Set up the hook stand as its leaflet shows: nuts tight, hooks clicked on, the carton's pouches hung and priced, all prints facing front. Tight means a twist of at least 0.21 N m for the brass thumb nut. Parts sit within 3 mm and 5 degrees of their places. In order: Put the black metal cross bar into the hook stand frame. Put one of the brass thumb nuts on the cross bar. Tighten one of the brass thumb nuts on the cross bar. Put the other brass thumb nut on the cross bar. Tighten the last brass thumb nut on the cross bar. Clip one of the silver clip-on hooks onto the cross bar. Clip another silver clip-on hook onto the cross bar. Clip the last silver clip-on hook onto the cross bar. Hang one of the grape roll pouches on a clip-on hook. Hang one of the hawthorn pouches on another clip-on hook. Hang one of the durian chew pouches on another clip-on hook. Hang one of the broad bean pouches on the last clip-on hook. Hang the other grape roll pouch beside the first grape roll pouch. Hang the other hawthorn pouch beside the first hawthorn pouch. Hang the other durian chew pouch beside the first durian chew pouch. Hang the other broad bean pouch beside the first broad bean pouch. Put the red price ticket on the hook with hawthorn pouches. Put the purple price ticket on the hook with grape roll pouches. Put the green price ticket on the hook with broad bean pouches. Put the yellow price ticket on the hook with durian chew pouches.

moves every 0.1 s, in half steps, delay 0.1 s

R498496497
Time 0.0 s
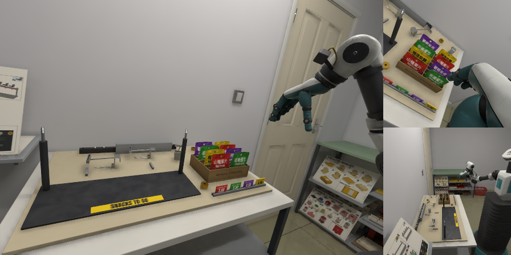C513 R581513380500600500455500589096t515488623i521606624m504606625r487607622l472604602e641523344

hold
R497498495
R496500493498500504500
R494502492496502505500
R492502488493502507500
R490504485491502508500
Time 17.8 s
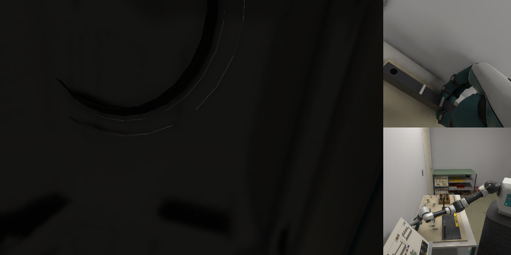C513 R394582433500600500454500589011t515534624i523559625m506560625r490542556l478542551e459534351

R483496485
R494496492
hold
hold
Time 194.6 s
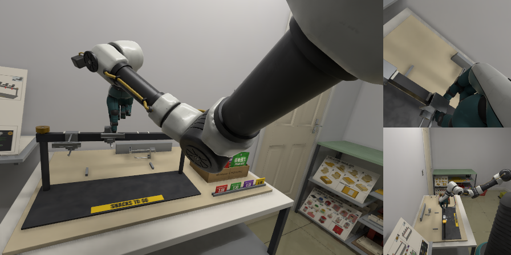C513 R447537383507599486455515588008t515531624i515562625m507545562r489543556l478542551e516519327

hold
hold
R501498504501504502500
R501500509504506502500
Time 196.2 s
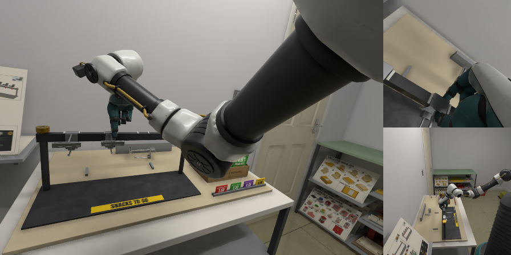C513 R447542384505599488457513589009t515530624i515561625m507545562r489543556l478542551e517521326

R501500497
R501494497
R501492497
hold
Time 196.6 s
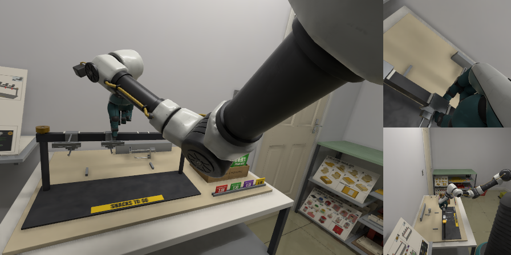C513 R447542384506599488456514589009t515529624i515561625m507545562r489543556l478542551e517521326

hold
Rt502516495i503486495
R501496497t500499500i500499500
Rt500498500i500502500
Rt500496500i499504500
Rt500495500i500507500m500500502r500499502l500499501
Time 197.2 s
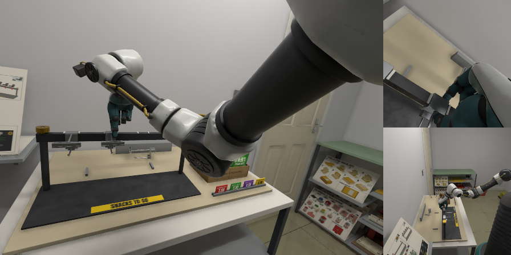C513 R447542384506599488456513589012t515527625i515563625m507545562r489543556l478542551e517521326

Rm500499507r501497503l501498505
Rt500498500m499500507r500498506l500499503
Rt500501500m499500506r500499504l501498503
Rt500501500m500500502r500500503l501498503
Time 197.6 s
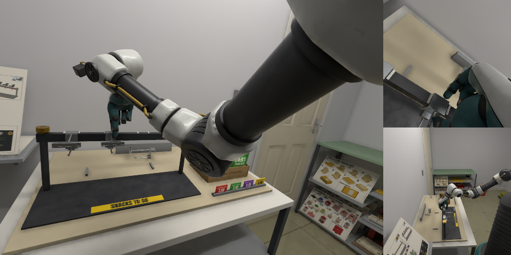C513 R447542384506599488456514589019t515523624i515570625m507544568r490540559l478540555e517521326

Rm500500502r500500502
Rm500500502r500500502
Rm500500502r500500502l500500502
Rm500500502r500500502
Rr500500502
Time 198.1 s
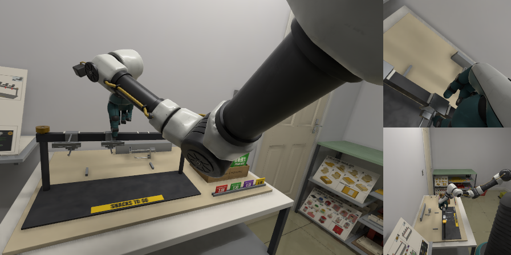C513 R447542384506599488456514589019t515523624i516570626m506544572r490540563l479538558e517521326

Rm500500502l500501501
R502494496
R502478496m500499501
R501460497t500499500i500501500
R499448498
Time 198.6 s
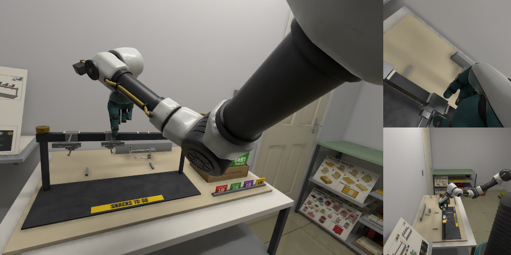C513 R447539384506599488456514589018t515523624i516570626m506544574r490540566l478539560e517520326

R501454497
R501468497
hold
hold
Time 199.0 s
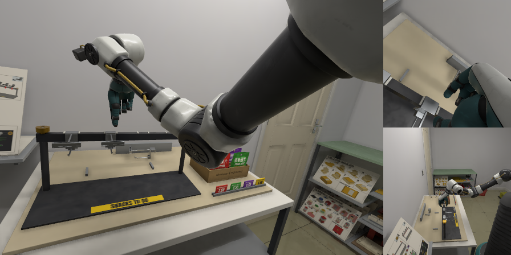C513 R447532384506599488456514589019t515523624i516571626m506543574r490540566l478539560e515517328

hold
B502497504
B509489517
B519478535
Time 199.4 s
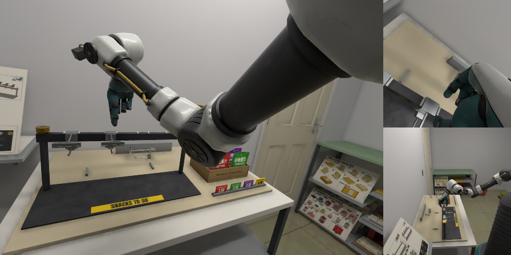C513 R446532384506599488455513588020t515523624i516571626m506543574r490540566l478539560e514517329

B528469552
B534463561
B537460566
B535462562
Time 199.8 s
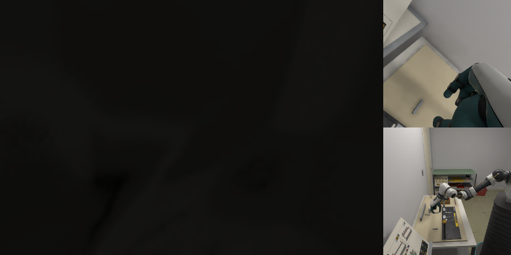C513 R414532389508599489442514580020t515523624i516571626m506543574r490540566l478539560e494517341

B529469552
B520478537
B509489519
hold
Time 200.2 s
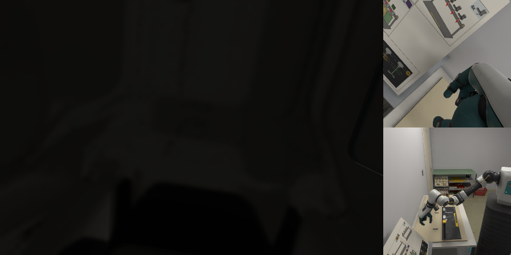C513 R385533388510599490432514572020t515523624i516571626m506543574r490540566l478539560e469518353

hold
hold
hold
hold
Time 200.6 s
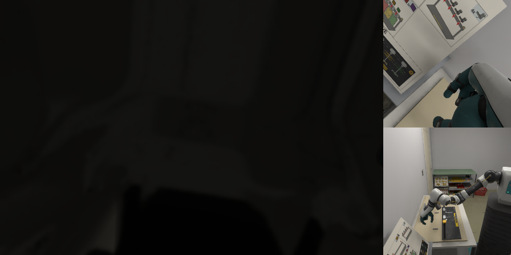C513 R387531387509599490432513572020t515523624i516571626m506543574r490540566l478539560e468517354

hold
hold
hold
hold
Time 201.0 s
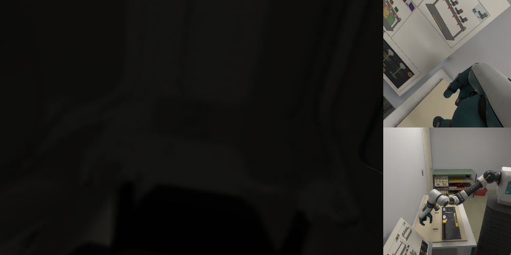C513 R385532388510599490432514572020t515523624i516571626m506543574r490540566l478539560e467517354

hold
R503496501500508500500
R505496504502516499500
R513498508504526499500
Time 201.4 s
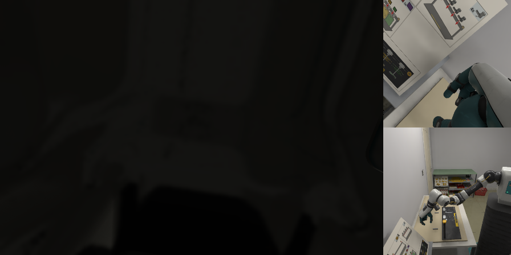C513 R386532388509599490434514574020t515523624i516571626m506543574r490540566l478539560e467517354

R519500514504532499500
R529502522504538499500
R533504528506540498500
R541506535506542498500
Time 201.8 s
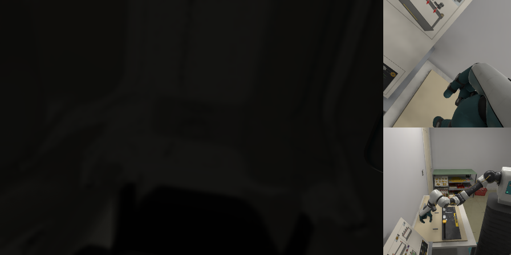C513 R390533392507599491453512588020t515523624i516571626m506543574r490540566l478539560e467518353

R547510541506540498500
R553514546506540498500
R558516548504540499500
R562518550504540499500
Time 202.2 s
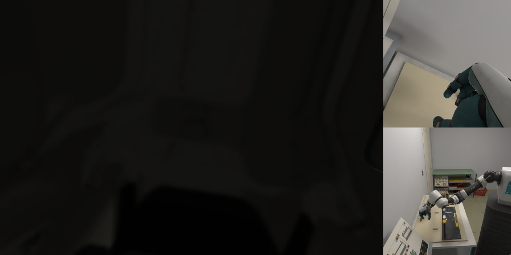C513 R398536399506600493477509597020t515523624i516571626m506543574r490540566l478539560e472518356

R564520553506542498500
R567524554505540497500
R571526556503540498500
R574526556504540499500
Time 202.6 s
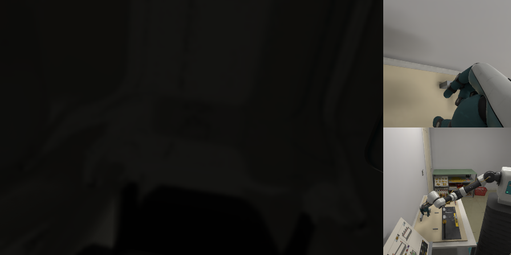C513 R412541412505600494509505599020t515523624i516571626m506543574r490540566l478539560e480515362

R577526557506542498500
R577528554506540498500
R578530551506540498500
R579532550506540498500
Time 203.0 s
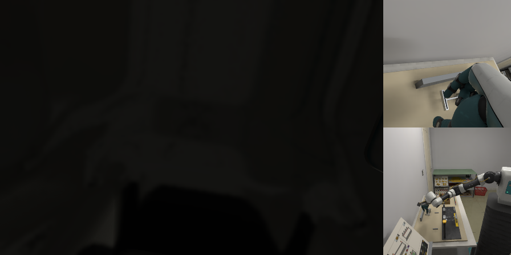C513 R426547423504600496533502594020t515523624i516571626m506543574r490540566l478539560e490509368

R578532549504542499500
R577530543504540499500
R578532537505540497500
R576532531505540497500
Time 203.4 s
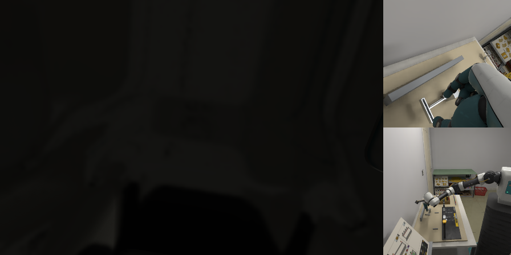C513 R443555434504600499561499579020t515523624i516571626m506543574r490540566l478539560e495504371

R574534525504542499500
R570530518506540498500
R568530512506540498500
R562530502506538498500
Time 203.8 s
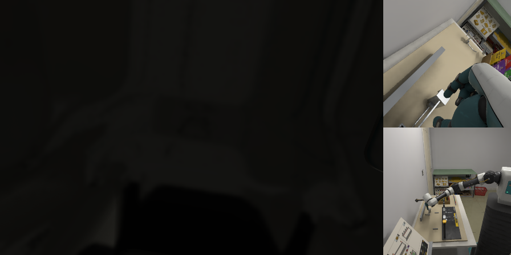C513 R456562440505600500579496561020t515523624i516571626m506543574r490540566l478539560e497504371

R555526497504536499500
R542518494503528498500
R528510491502520499500
R513502491502510499500
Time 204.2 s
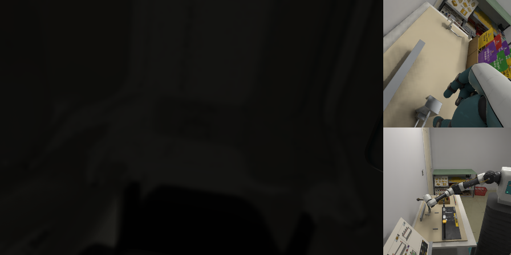C513 R467568441506600502592494539020t515523624i516571626m506543574r490540566l478539560e497506370

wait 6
R501496494
hold
hold
R499494496
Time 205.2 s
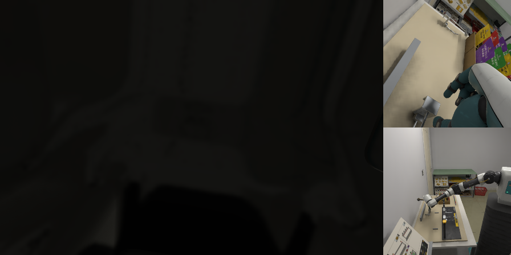C513 R469569440506600502593493535020t515523624i516571626m506543574r490540566l478539560e497507370

hold
R502502496
R503516498
R503526498498500501500
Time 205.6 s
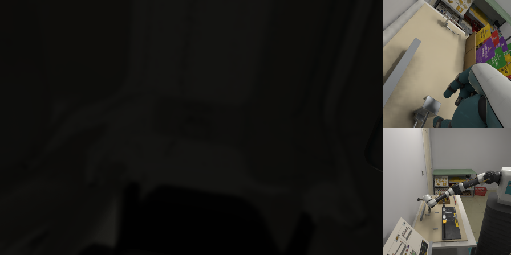C513 R469569440506600502593493535020t515523624i516571626m506543574r490540566l478539560e496507370

R501528497
R501518497
hold
hold
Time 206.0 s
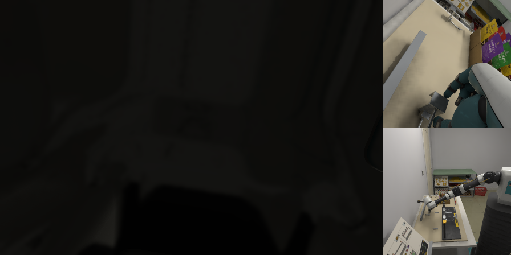C513 R469575440506600501594494535020t515523624i516571626m506543574r490540566l478539560e492511367

R502496496
Rt500506500i500495500
hold
Ri500495500
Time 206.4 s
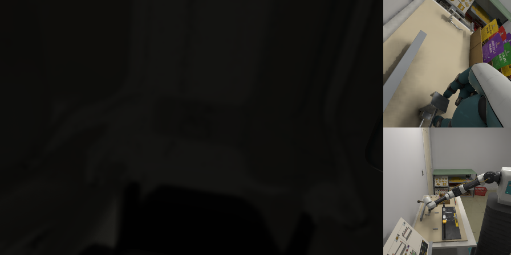C513 R469575440506600502593494535018t515524625i516570626m506543574r490540566l478539560e492511367

Rt500505500i500495500
Ri500495500
Rt499504500i499499500
Rt500510497i501488496m500500499r500500499l501500499
